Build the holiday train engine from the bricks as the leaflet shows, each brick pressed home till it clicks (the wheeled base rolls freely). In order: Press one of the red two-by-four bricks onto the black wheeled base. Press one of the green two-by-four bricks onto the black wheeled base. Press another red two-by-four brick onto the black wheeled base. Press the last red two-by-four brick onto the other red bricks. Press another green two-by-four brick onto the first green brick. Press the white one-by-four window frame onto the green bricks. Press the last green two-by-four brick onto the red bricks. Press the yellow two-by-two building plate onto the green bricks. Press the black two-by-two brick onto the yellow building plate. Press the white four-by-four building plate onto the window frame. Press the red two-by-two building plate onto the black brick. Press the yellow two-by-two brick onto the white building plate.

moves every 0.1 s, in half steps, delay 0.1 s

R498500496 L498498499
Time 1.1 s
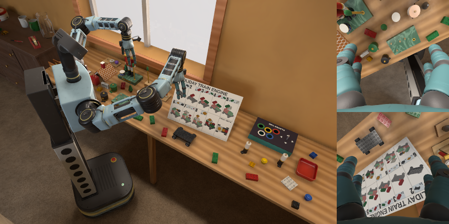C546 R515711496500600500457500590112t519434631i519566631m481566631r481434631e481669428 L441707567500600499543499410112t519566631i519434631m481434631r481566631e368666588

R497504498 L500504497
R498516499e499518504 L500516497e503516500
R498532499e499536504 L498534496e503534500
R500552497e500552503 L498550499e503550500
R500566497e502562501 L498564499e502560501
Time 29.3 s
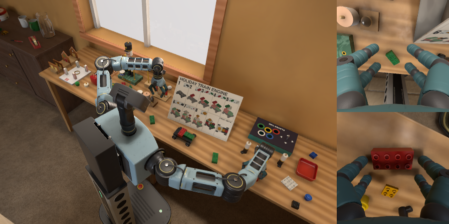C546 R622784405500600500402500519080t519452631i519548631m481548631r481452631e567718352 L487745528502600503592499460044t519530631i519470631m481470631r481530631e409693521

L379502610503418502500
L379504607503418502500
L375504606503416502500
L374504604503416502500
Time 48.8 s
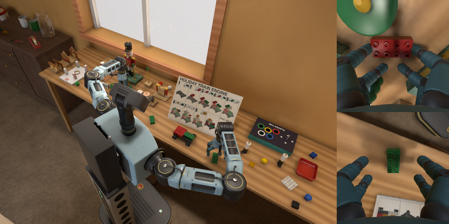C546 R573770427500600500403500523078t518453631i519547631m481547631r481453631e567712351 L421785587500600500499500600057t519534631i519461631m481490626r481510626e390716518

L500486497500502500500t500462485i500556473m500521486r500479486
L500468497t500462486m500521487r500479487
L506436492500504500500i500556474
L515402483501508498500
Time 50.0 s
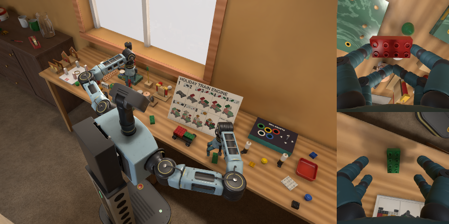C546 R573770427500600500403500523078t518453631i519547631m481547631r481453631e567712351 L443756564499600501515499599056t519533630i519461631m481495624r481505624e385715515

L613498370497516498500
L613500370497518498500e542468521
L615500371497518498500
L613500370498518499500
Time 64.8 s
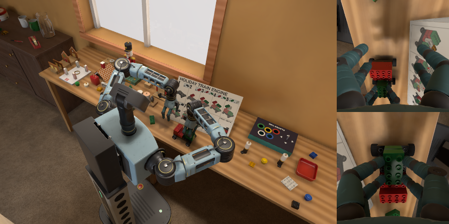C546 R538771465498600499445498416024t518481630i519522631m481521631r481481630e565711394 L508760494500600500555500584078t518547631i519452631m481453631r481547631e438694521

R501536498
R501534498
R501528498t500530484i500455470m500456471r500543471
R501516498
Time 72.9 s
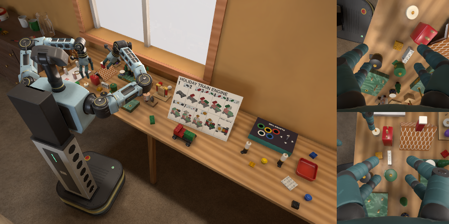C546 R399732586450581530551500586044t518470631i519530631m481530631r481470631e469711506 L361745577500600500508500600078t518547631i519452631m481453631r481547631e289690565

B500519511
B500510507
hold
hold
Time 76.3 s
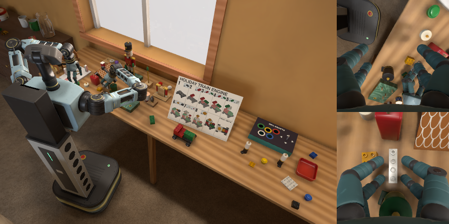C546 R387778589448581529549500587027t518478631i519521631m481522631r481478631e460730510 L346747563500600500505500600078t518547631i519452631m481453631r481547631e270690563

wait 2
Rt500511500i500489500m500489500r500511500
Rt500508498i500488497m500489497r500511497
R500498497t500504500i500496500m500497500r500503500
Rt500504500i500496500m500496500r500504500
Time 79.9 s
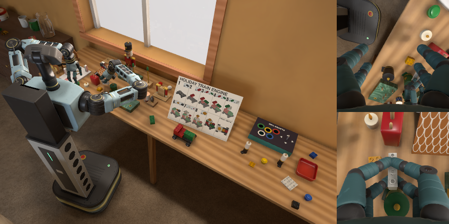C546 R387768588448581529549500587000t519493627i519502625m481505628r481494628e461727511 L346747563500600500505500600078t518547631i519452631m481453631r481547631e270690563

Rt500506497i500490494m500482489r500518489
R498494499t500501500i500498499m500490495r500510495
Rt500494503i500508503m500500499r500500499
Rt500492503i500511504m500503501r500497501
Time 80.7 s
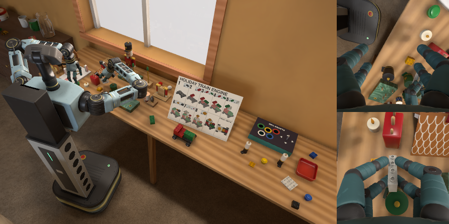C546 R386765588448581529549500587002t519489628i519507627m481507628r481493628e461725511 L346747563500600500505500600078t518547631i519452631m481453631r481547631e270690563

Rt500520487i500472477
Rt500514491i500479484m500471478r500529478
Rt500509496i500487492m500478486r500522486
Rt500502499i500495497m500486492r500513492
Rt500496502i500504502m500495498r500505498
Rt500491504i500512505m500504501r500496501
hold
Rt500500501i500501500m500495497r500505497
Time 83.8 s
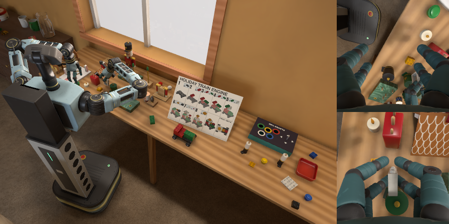C546 R386766588448581529549500587000t519490628i519506626m481507628r481493628e461725511 L346747563500600500505500600078t518547631i519452631m481453631r481547631e270690563

Rt500515491i500478484m500471479r500528479
Rt500509495i500486491m500479486r500521486
Rt500503499i500494497m500487493r500513493
Rt500497502i500503502m500496498r500504498
Rt500491504i500512505m500504502r500495502
Rm500504502
Rt500502499i500497499m500492497r500508497
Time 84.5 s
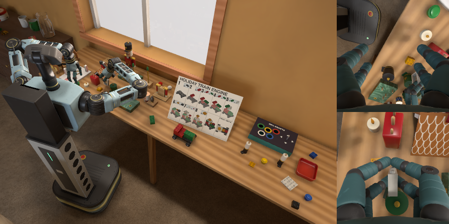C546 R386766588448581529549500587000t519489629i519505626m481507628r481492628e461725511 L346747563500600500505500600078t518547631i519452631m481453631r481547631e270690563

Rt500519490i500476485m500474483r500526483
Rt500529482i500463471m500463469r500537469
Rt500521486i500471477m500464471r500536471
Rt500514492i500481486m500470479r500530479
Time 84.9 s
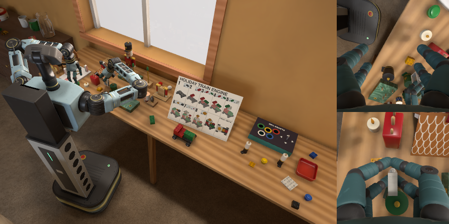C546 R386766588448581529549500587000t519493626i519502624m481507628r481492628e461725511 L346747563500600500505500600078t518547631i519452631m481453631r481547631e270690563

Rt500508496i500489493m500477486r500524486
Rt500502499i500497498m500484492r500516492
Rt500495502i500506503m500493498r500507498
Rt500491504i500512506m500500501r500500501
Ri500511505
Rt500504498i500495497m500487494r500513494
Rt500520489i500474483m500471481r500529481
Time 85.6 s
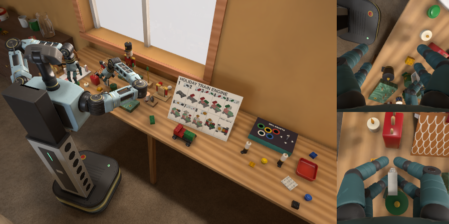C546 R386766588448581529549500587010t519485630i519511628m481508630r481491630e461725511 L346747563500600500505500600078t518547631i519453631m481453631r481547631e270690563

Rt500529482i500463470m500462468r500538468
Rt500520488i500473479m500463470r500537470
Rt500513493i500482488m500469478r500531478
Rt500507496i500490494m500476485r500524485
Rt500501500i500498500m500485492r500516492
Rt500495502i500507503m500494497r500507497
Rt500491504i500513505m500499500r500501500
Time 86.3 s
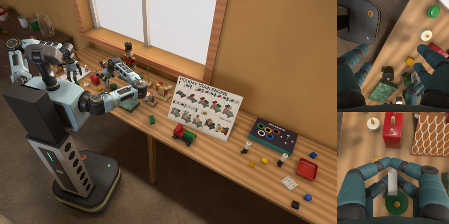C546 R386766588448581529549500587000t519491626i519502624m481507629r481492629e461725511 L346747563500600500505500600078t518547631i519453631m481453631r481547631e270690563

Rm500499500
Rt500507497i500492495m500484491r500516491
Rt500522488i500471481m500469478r500532478
Rt500528483i500463472m500462468r500538468
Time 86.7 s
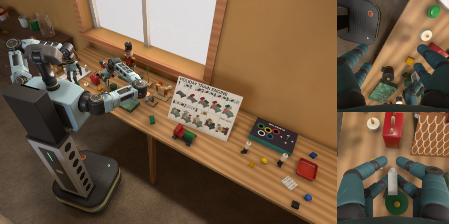C546 R386766588448581529549500587010t519485630i519511627m481507630r481492630e461725511 L346747563500600500505500600078t518547631i519452631m481453631r481547631e270690563

Rt500519488i500473480m500463469r500538469
Rt500513493i500482488m500469477r500532477
Rt500507496i500490494m500475484r500525484
Rt500501500i500498499m500484491r500517491
Rt500495503i500507504m500493497r500507497
Rt500491504i500514506m500500499r500501500
Ri500512505m500499500
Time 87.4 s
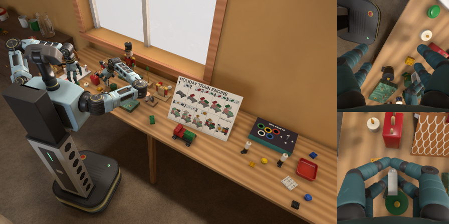C546 R386766588448581529549500587000t519490627i519503624m481507629r481492629e461725511 L346747563500600500505500600078t518547631i519452631m481453631r481547631e270690563

Rt500504498i500496498m500488494r500512494
Rt500519490i500475484m500472482r500528482
Rt500529482i500462471m500462468r500538468
Rt500521486i500471477
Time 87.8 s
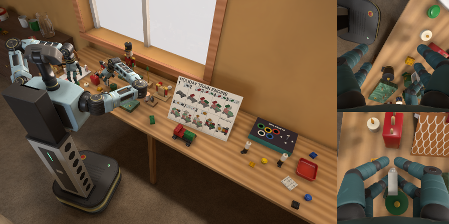C546 R386766588448581529549500587000t519491627i519505625m481507629r481492630e461725511 L346747563500600500505500600078t518547631i519452631m481453631r481547631e270690563

Rt500515491i500479485m500466474r500534474
Rt500509495i500487492m500473482r500527482
Rt500503499i500495498m500481489r500519489
Rt500497502i500504502m500489495r500511495
Rt500491504i500513505m500499499r500501499
Ri500513505m500499500r500500499
Rt500498501i500504502m500494497r500506497
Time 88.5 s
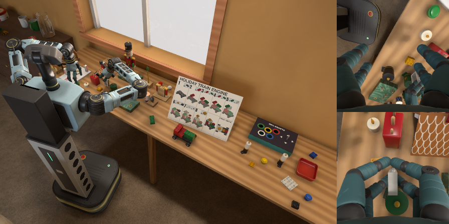C546 R386766588448581529549500587000t519489628i519505625m481507629r481492630e461725511 L346747563500600500505500600078t518547631i519452631m481453631r481547631e270690563

Rt500515493i500481490m500478487r500522487
Rt500527484i500465475m500465472r500535473
Rt500525484i500466474m500462469r500538469
Rt500517489i500476482m500465472r500536472
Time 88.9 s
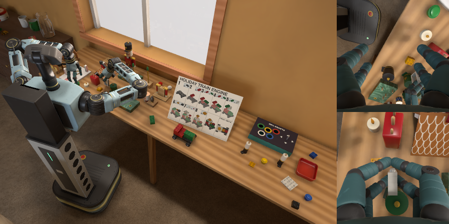C546 R386766588448581529549500587000t519493626i519503624m481507629r481492629e461725511 L346747563500600500505500600078t518547631i519453631m481453631r481547631e270690563

Rt500511494i500484489m500471480r500530480
Rt500505497i500492495m500478487r500522487
Rt500499501i500500501m500487494r500514494
Rt500493503i500509504m500496498r500504498
Rt500491504i500513506m500499500r500501500
Rt500493503m500499500
Rt500508496i500490495m500484491r500516491
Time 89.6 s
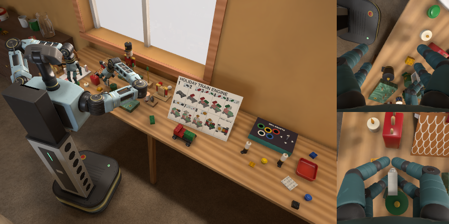C546 R386766588448581529549500587005t519486629i519508626m481507629r481492629e461725511 L346747563500600500505500600078t518547631i519452631m481453631r481547631e270690563

Rt500523488i500470480m500469478r500531478
Rt500528482i500462470m500462467r500538468
Rt500518489i500474480m500464471r500536471
Rt500512493i500483488m500470478r500530479
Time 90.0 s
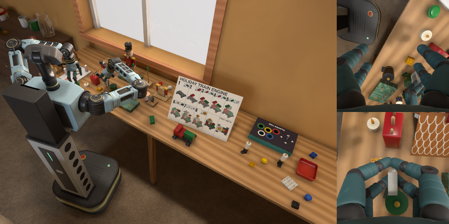C546 R386766588448581529549500587000t519492626i519502623m481507629r481492629e461725511 L346747563500600500505500600078t518547631i519452631m481453631r481547631e270690563

Rt500506497i500491495m500477486r500523486
Rt500500501i500499499m500485492r500515492
Rt500494503i500508504m500495498r500506498
Rt500491504i500513505m500500499r500501500
Rm500500499
Rt500508496i500490494m500482490r500518490
Rt500523487i500470480m500468477r500532477
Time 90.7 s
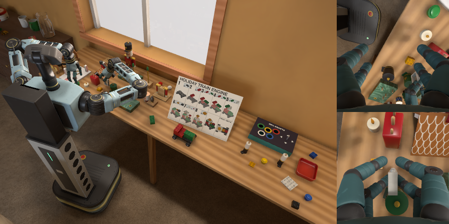C546 R386766588448581529549500587013t519484630i519513628m481508629r481492630e461725511 L346747563500600500505500600078t518547631i519453631m481453631r481547631e270690563

Rt500528482i500463471m500462468r500538468
Rt500519487i500473479
Rt500513493i500482488m500468477r500532477
Rt500508496i500490494m500474484r500525484
Rt500502500i500498499m500482491r500517491
Rt500495502i500506503m500491496r500508496
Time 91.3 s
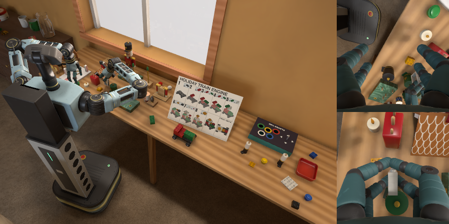C546 R386766588448581529549500587000t519492626i519502623m481508629r481492629e461725511 L346747563500600500505500600078t518547631i519452631m481453631r481547631e270690563

Rt500490504i500513506m500499500r500500499
Rr500500499
Rt500502500i500499500m500490496r500510496
Rt500518491i500477486m500474483r500526484
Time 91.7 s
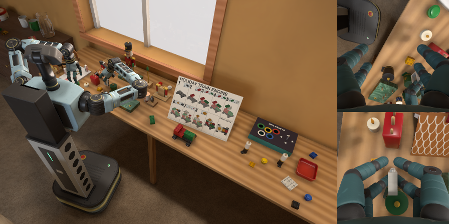C546 R386766588448581529549500587011t519484630i519511627m481508629r481491629e461725511 L346747563500600500505500600078t518547631i519453631m481453631r481547631e270690563

Rt500529482i500463471m500463469r500538469
Rt500523485i500469475m500462468
Rt500515492i500480486m500467476r500533476
Rt500509496i500488493m500474483r500526483
Rt500503499i500496498m500482490r500518490
Rt500497502i500504503m500491496r500509496
Rt500491504i500513506m500499500r500501500
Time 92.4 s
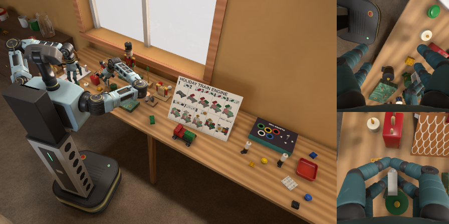C546 R386766588448581529549500587000t519492627i519503623m481507629r481492629e461725511 L346747563500600500505500600078t518547631i519452631m481453631r481547631e270690563

Rm500499500
Rt500499500i500501501m500493497r500507497
Rt500515492i500480489m500477486r500523486
Rt500527484i500464474m500465472r500536472
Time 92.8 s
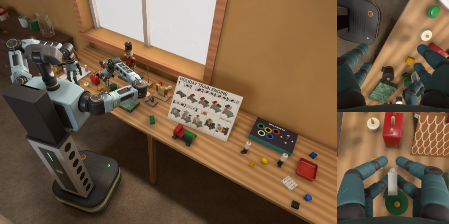C546 R386766588448581529549500587009t519486629i519511628m481507630r481492630e461725511 L346747563500600500505500600078t518547631i519452631m481453631r481547631e270690563

Rt500525485i500467474m500462468r500538468
Rt500517490i500476482m500465472r500535472
Rt500512494i500484489m500471480r500529480
Rt500506497i500492495m500479487r500522487
Rt500499500i500501500m500487493r500513493
Rt500493503i500509504m500497498r500504498
Rt500491504i500512505m500500499r500501500
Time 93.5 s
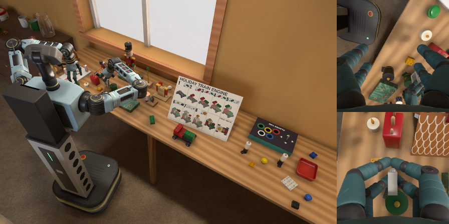C546 R386766588448581529549500587000t519491627i519504624m481507630r481492629e461725511 L346747563500600500505500600078t518547631i519452631m481453631r481547631e270690563

Rt500494503i500509504m500498499r500502499
Rt500510495i500487492m500480489r500519489
Rt500525486i500468477m500466475r500533475
Rt500527483i500464472m500462468r500538468
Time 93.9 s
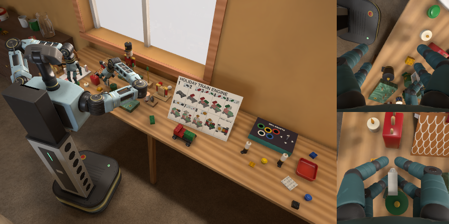C546 R386766588448581529549500587000t519490627i519506625m481507629r481492629e461725511 L346747563500600500505500600078t518547631i519453631m481453631r481547631e270690563

Rt500519488i500474480m500463469r500537469
Rt500513493i500482488m500468478r500532478
Rt500507496i500490494m500475485r500525485
Rt500501500i500498499m500484491r500516491
Rt500495503i500507504m500493497r500507497
Rt500491504i500514506m500499500r500501500
Ri500512505m500499500
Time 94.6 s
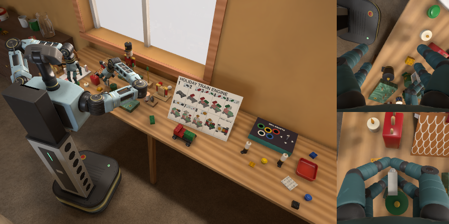C546 R386766588448581529549500587000t519491627i519503623m481507629r481492629e461725511 L346747563500600500505500600078t518547631i519452631m481453631r481547631e270690563

Rt500507497i500492496m500484492r500516492
Rt500522488i500471481m500469478r500531478
Rt500528483i500463471m500462468r500538468
Rt500519487i500473478m500463468
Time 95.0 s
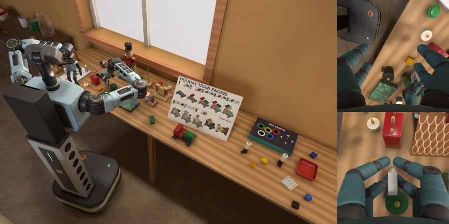C546 R386766588448581529549500587003t519489628i519508626m481507630r481492630e461725511 L346747563500600500505500600078t518547631i519452631m481453631r481547631e270690563

Rt500513493i500482487m500468477r500532477
Rt500507496i500490493m500475484r500525484
Rt500501500i500498499m500484491r500517491
Rt500495502i500507503m500493496r500508496
Rt500490505i500513506m500500499r500500499
Rt500491503
Rt500507497i500491496m500483491r500517491
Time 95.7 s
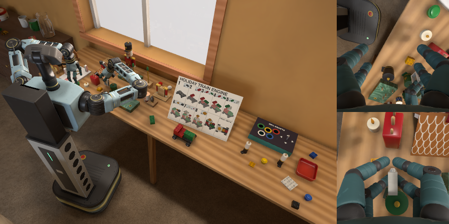C546 R386766588448581529549500587008t519486630i519510627m481508629r481492629e461725511 L346747563500600500505500600078t518547631i519452631m481453631r481547631e270690563

Rt500523487i500470480m500468478r500532478
Rt500528483i500463471m500462469r500538469
Rt500518488i500475480m500464471r500536471
Rt500512493i500483488m500470479r500530479
Rt500506497i500491494m500477486r500523486
Rt500500501i500499500m500485493r500515493
Rt500494503i500509504m500495498r500505498
Rt500491504i500513506m500499500r500501500
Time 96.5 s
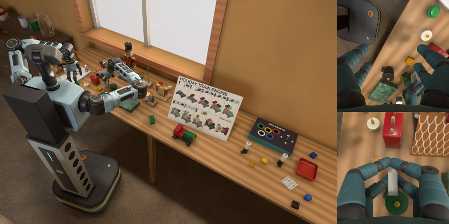C546 R386766588448581529549500587000t519492626i519502623m481507629r481492629e461725511 L346747563500600500505500600078t518547631i519452631m481453631r481547631e270690563

hold
Rt500506497i500492496m500485492r500515492
Rt500521488i500471481m500470479r500530479
Rt500528482i500462470m500462468r500538468
